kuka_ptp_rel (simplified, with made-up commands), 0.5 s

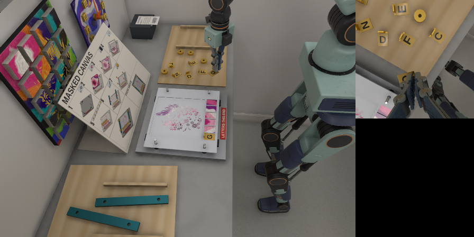R joints -3 26 -18 124 15 32 20, 411 -82 99, 0 0 -100, -71 -71 0, 3. Torso joints 427. Base. Camera 435 742 799, 12 -61 -78, -99 -11 -6

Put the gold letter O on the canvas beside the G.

PTP_REL {A1 -5.49, A2 -0.10, A3 11.74, A4 -1.25, A5 -12.14, A6 -0.16, A7 -22.15}
GRIP(0.0)
